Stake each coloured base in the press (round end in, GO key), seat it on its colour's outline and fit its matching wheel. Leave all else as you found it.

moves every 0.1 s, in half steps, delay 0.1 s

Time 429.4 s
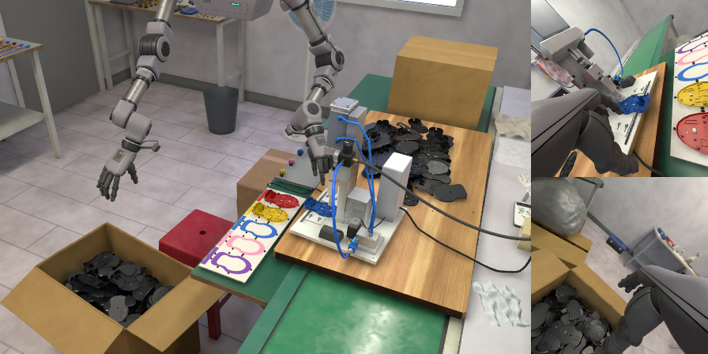C533 R391734587491599505448500414096t515488623i526605624m505606625r484606622l460602603e409642676 L556719586515597480480522595046t515494625i525409626m505456574r489460566l473463560e570656694

L475494456509530484500t500488500i499511500
L474496455509530484500t500489500i499511500
L475496453509532484500t500491500i499511500
L476494455508532485500t500493500i499511500
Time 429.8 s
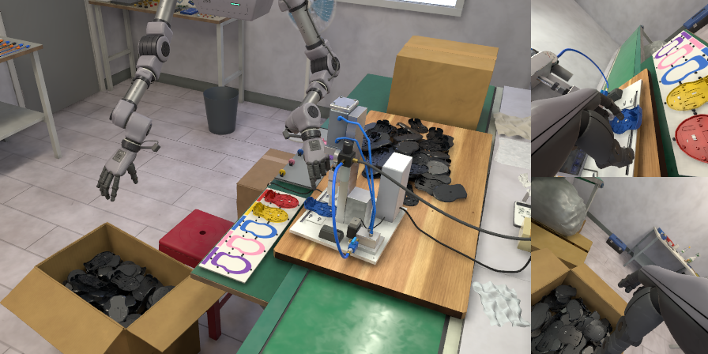C533 R391734587491599505448500414096t515488623i526605624m505606625r484606622l460602603e409642676 L550718577523596483504517598026t515481625i523422626m505456574r489460566l473463560e565659685

L476494455508530485500t501499499i500506499r500500499
L478496459508528485500t501483496i498519495m500500498r500500497l500500498
L480496466506524487500t500501500i500502500m500500501r500501500l500499500
L487496478505516491500t500496499i500505499m500500501r500500501
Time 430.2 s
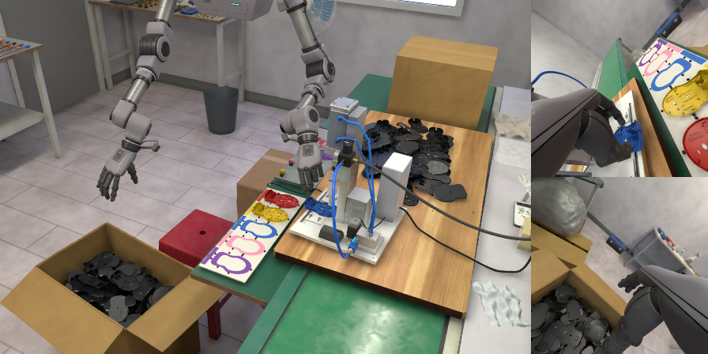C533 R391734587491599505448500414096t515488623i526605624m505606625r484606622l460602603e409642676 L546717568529594483526510596008t516470623i522438623m505456573r489460564l473462559e560661677

L494498489t500507502i501492503m500500501l500500501
L500500497501502499500t500503501
L500500500
Li500499500
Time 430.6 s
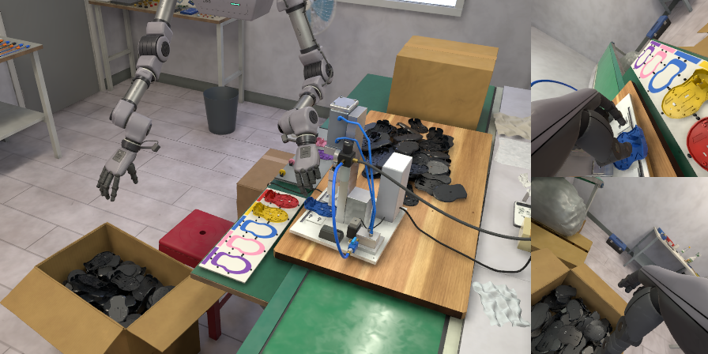C533 R391734587491599505448500414096t515488623i526605624m505606625r484606622l460602603e409642676 L545717567530594483530508595018t515476624i522430626m505456574r489460566l473462560e559661675

hold
L503504500t500497500i500504500
L516526491t500494500i500506500
L527546482i500506500
L522546485t500495500i500507500
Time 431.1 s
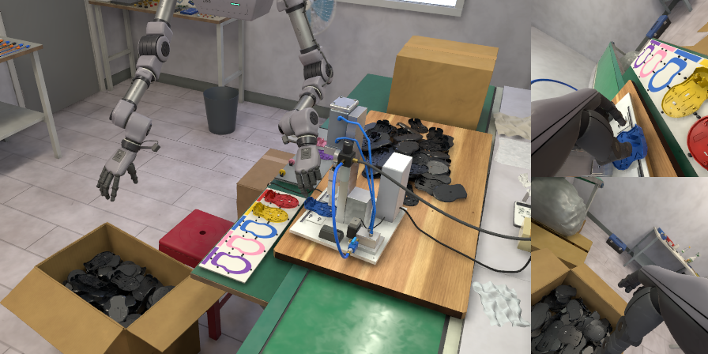C533 R391734587491599505448500414096t515488623i526605624m505606625r484606622l460602603e409642676 L547721565530594483529508595012t515473625i522435626m505456574r489460566l473462560e558661673

L512536492t500496500i500507500
L504520498t500496500i500507500
L500506500t500495500i500507499
Lt500497499i500504498
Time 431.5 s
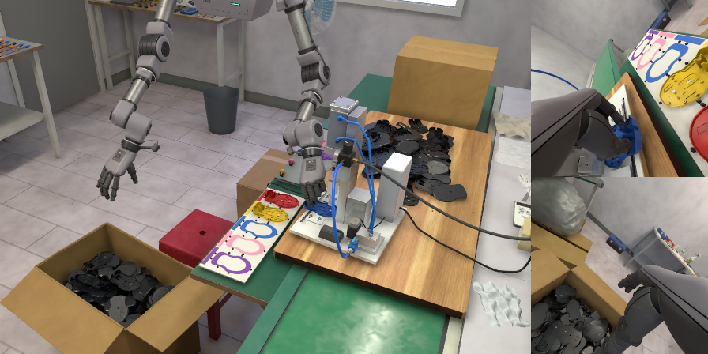C533 R391734587491599505448500414096t515488623i526605624m505606625r484606622l460602603e409642676 L550727563530594483529508595006t515469625i521441626m505456574r489460566l473462560e556662672

Lt501492498i500507497m500500498r500500498l500500499
Lt501488496i499511495m500500497r500500497l500500497
Lt501492497i499509497m500500497
L499500501t501495498i499506498m500500497r500500497
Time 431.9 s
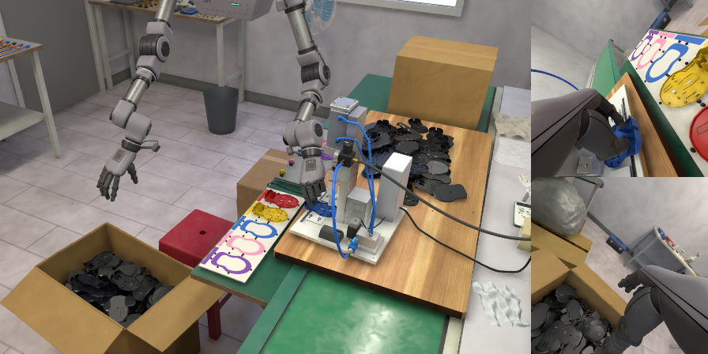C533 R391734587491599505448500414096t515488623i526605624m505606625r484606622l460602603e409642676 L550727564530594483529508595004t514468624i521442626m505456572r489460564l473462557e556662672

L493498505497498500500m500500497r500500497l500500498
L481494512496496499500t502495499m500500497l500500498
L467490519494494497500m500500497r500499498
L452488527
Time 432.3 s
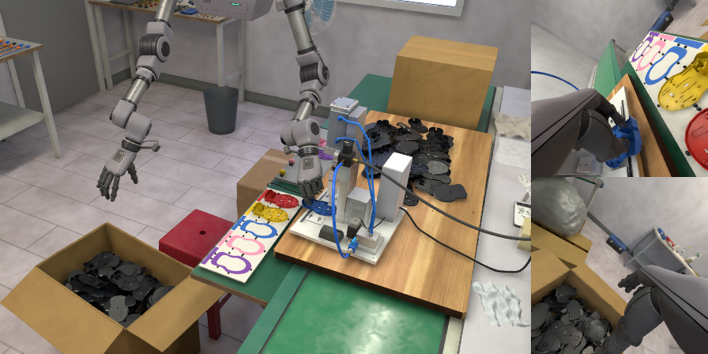C533 R391734587491599505448500414096t515488623i526605624m505606625r484606622l460602603e409642676 L546725566531593481527510596005t515469624i521442626m505456568r489460561l473462555e554663675

L438490530499498499500r500499499l500499499
L426492517499498499500
L419498500
L415502475500496500500
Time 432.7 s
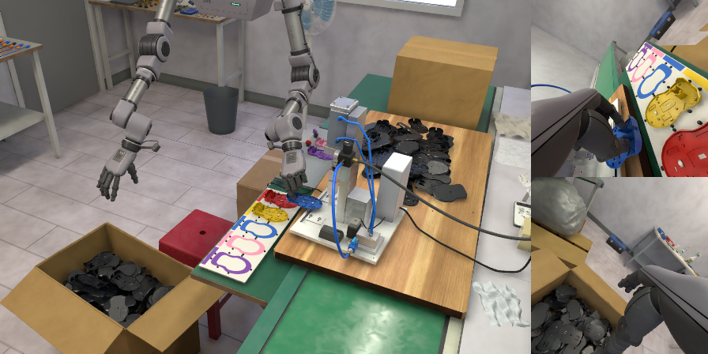C533 R391734587491599505448500414096t515488623i526605624m505606625r484606622l460602603e409642676 L531724569533593481526511596005t515469624i521442626m505456567r488459560l473461554e543667679

L414506458
L412506448500496500500
L412508448500496500500
L414510449500496500500
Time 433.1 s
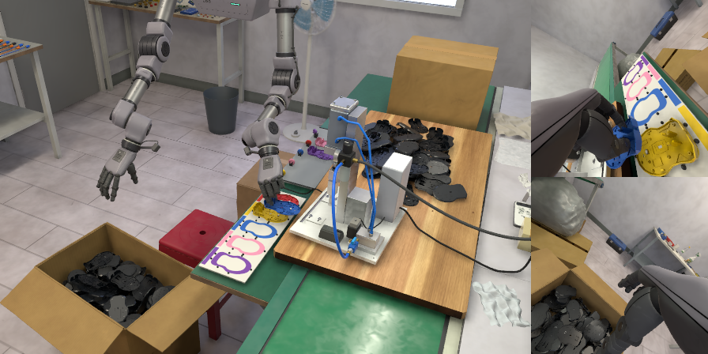C533 R391734587491599505448500414096t515488623i526605624m505606625r484606622l460602603e409642676 L513726560533593482522511597005t515469624i521442626m505456567r488459560l473461554e524667668

L421512453499496501500
L440518465t501493498r500500499
L462526479500498500500t501492498i499507498m500499499l500499499
L482532490t501491497i499508497m500499498r500499498l500499498
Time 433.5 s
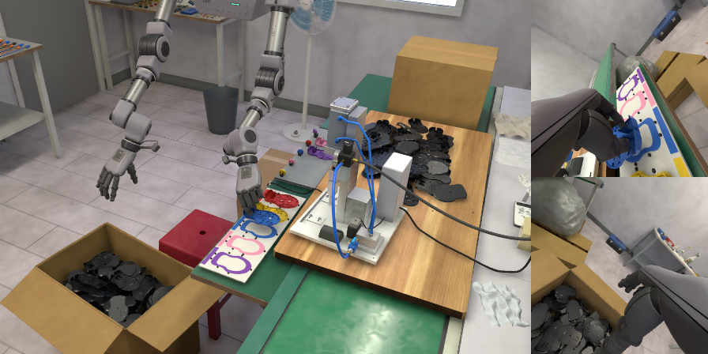C533 R391734587491599505448500414096t515488623i526605624m505606625r484606622l460602603e409642676 L499729552534593483520511597004t515469624i521442626m505456567r488459559l473461554e512663657

L494530497t501492498m500500497r500499498
L500522500t502495499i500505498m500500499
L501512501r500500501
Lm500500502l500500501
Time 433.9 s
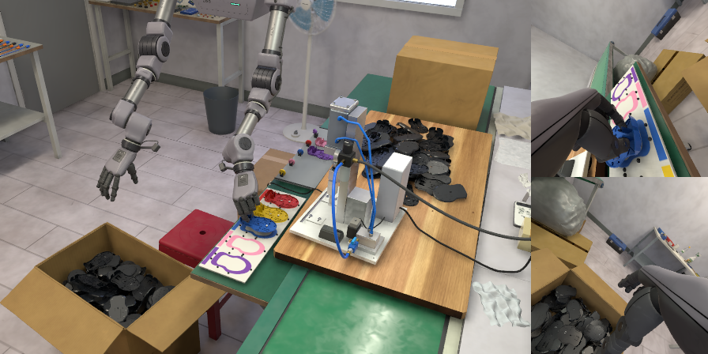C533 R391734587491599505448500414096t515488623i526605624m505606625r484606622l460602603e409642676 L499734551534593483520511597005t515469624i521442625m505456565r488458558l472461552e511661654

hold
hold
L501504499500502500500
L501508499500504500500
L501512499500504500500
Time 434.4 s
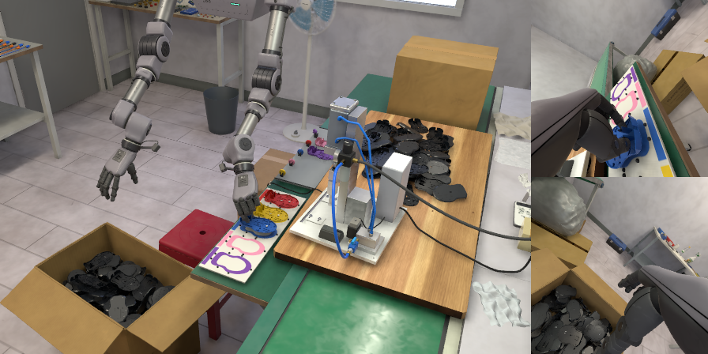C533 R391734587491599505448500414096t515488623i526605624m505606625r484606622l460602603e409642676 L499735551533593482521511597005t515469624i521442625m505456566r488458559l472460553e511661654

L500514500501504499500
L500514500
L500512500
hold
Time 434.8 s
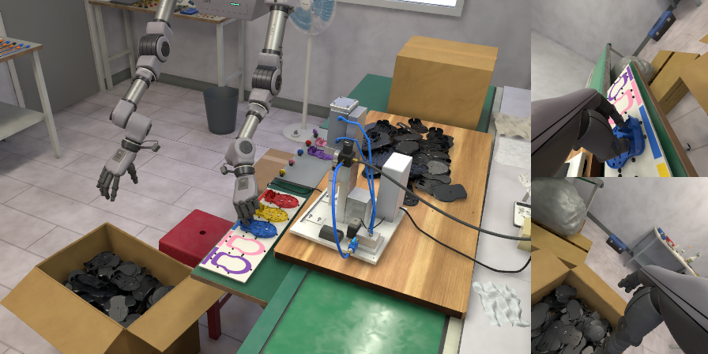C533 R391734587491599505448500414096t515488623i526605624m505606625r484606622l460602603e409642676 L499738551534592482523510597005t515469624i521442625m505456566r488458559l472460553e511660652

hold
hold
hold
Lt501496499i500504499
Lt500499500i500501500
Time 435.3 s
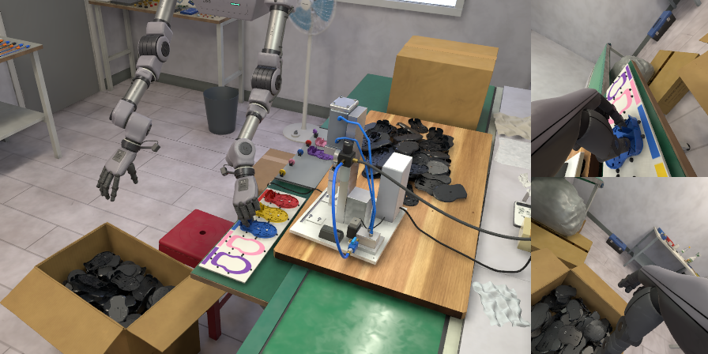C533 R391734587491599505448500414096t515488623i526605624m505606625r484606622l460602603e409642676 L499738551534592482523510597005t515469624i521442626m505456566r488458559l472460553e511660652

Lt500501500i500499500
hold
Lt500501500i500499500
Lt500502500
Lt500504500i500497500
Lt501509500i501492500m500500502r500501502l500501502
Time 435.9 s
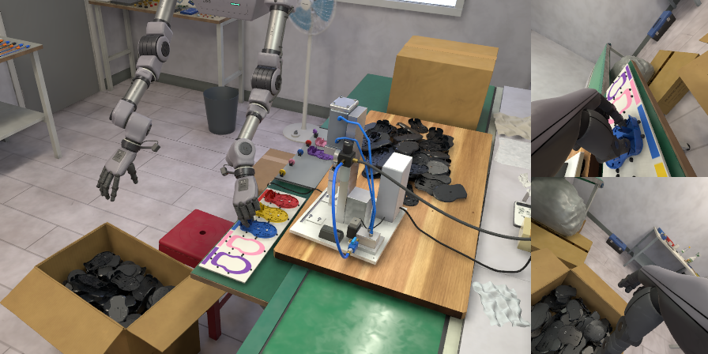C533 R391734587491599505448500414096t515488623i526605624m505606625r484606622l460602603e409642676 L499738551534592482523510597008t515470624i522439626m505456566r488458559l472460553e511660652

Lt501511500i501491500m500501505r500502504l500501504
Lt501511500m500500506r500501505l500501504
Lt500508500m500500505r500501505l500501504
Lm500500503
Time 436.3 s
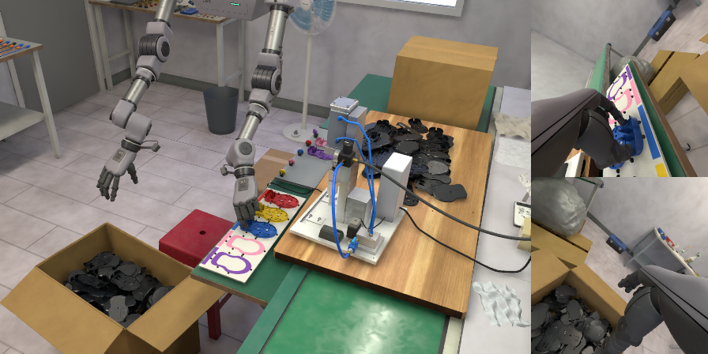C533 R391734587491599505448500414096t515488623i526605624m505606625r484606622l460602603e409642676 L499738551534592482523510597022t515481624i522431626m505456572r489459564l473462558e511660652

hold
L499496501t501502501m500500501r500500501l500500501
L500486503t501501501
L504462504t500497501
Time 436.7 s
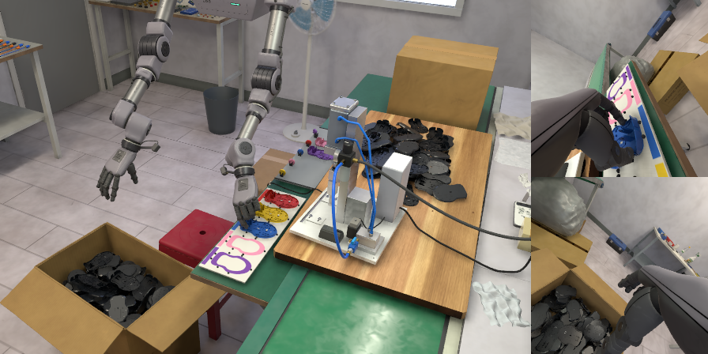C533 R391734587491599505448500414096t515488623i526605624m505606625r484606622l460602603e409642676 L499737551534592482523510597025t515483624i522431626m505456574r489460566l473462559e511661653

L509444511t500494500
L520452537
L533472568500498500500t500496500
L546488590501498501500
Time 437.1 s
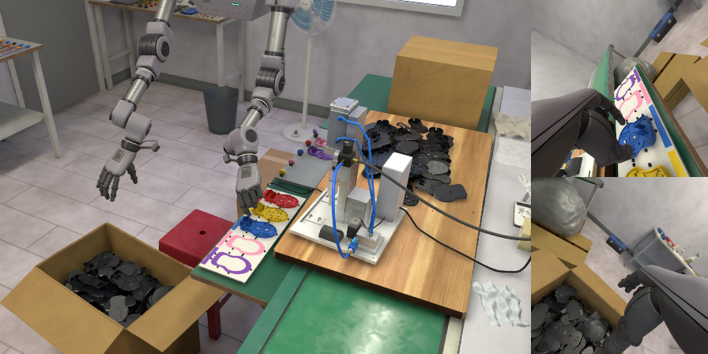C533 R391734587491599505448500414096t515488623i526605624m505606625r484606622l460602603e409642676 L503727559533593482523511597019t515478624i522430626m505456574r489460566l473462559e517667666

L552496595
L553500596
L553502599500498500500
L552502598
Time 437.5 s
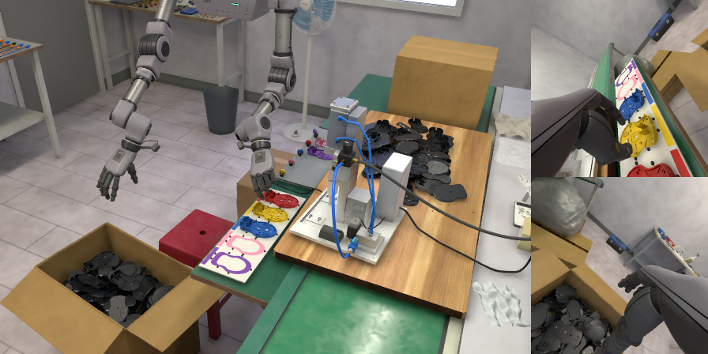C533 R391734587491599505448500414096t515488623i526605624m505606625r484606622l460602603e409642676 L514727580532593483522510597018t515477625i522430626m505456574r489460566l473462559e529670687

L553502599503498500500
L552502601503498500500
L552502601501498501500
L554502602501498501500
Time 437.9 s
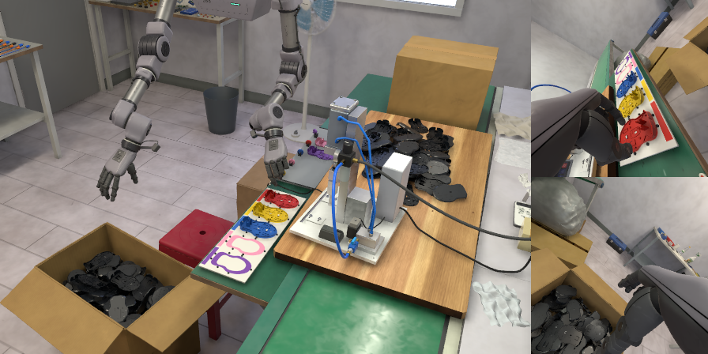C533 R391734587491599505448500414096t515488623i526605624m505606625r484606622l460602603e409642676 L525727601532593484521510597018t515477625i522430626m505456574r489460566l473462559e541667707

L553502599
L553502599501498501500
L553502599
L553502599
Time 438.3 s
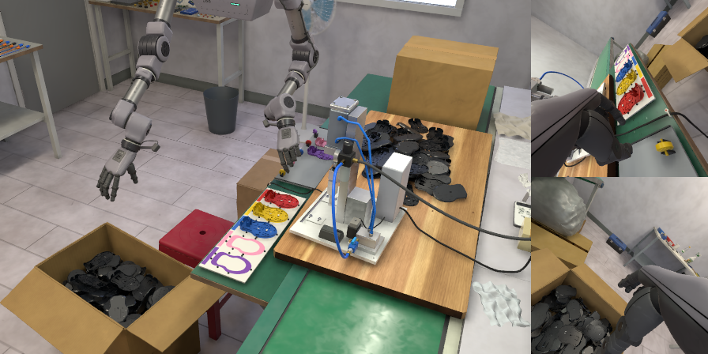C533 R391734587491599505448500414096t515488623i526605624m505606625r484606622l460602603e409642676 L536727623531594485519509598018t515477625i522430626m505456574r489460566l473462559e553657725

L552502601503498500500
L547502591
L543502581
L530502556
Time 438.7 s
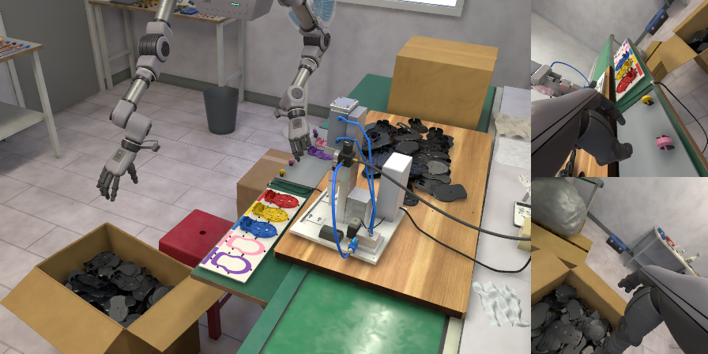C533 R391734587491599505448500414096t515488623i526605624m505606625r484606622l460602603e409642676 L546727643532594486519508598018t515477625i522430626m505456574r489460566l473462559e565643737

L517502529
L505500510
L501500501
hold
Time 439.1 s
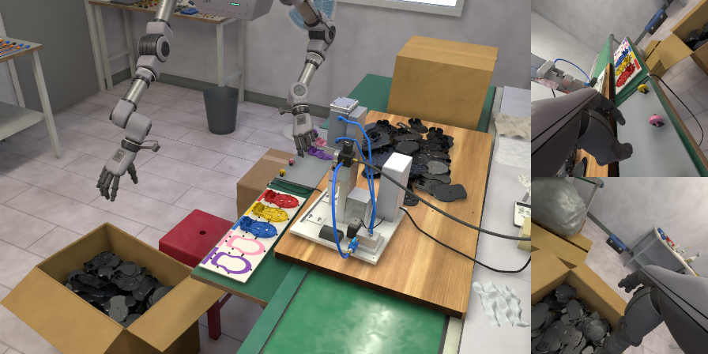C533 R391734587491599505448500414096t515488623i526605624m505606625r484606622l460602603e409642676 L549728647532594486519508598018t515477625i522430626m505456574r489460566l473462559e567640739

hold
B499500500
B492500500
B479500500
B464500500
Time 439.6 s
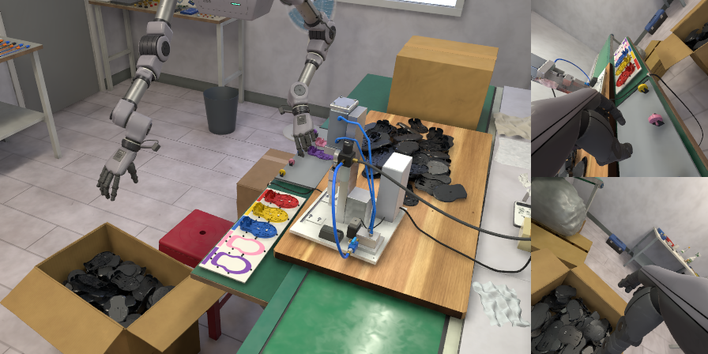C533 R392733589491599505448499414096t515488623i526605624m505606625r484606622l460602603e411642679 L550727649532594486519508598018t515477625i522430626m505456574r489460566l473462559e569640742

B452500499
B444500499
B441499499
B441499500
